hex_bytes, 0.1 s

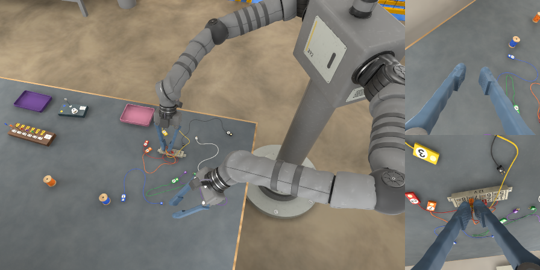R -161 977 579, -10 90 -42, 97 0 -24, 5. L -93 829 277, -73 64 -24, -31 0 95, 24. Camera 1016, -1 84 55, 100 2 0

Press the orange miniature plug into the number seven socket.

80C80181C800800800F04800800800800800800CE1
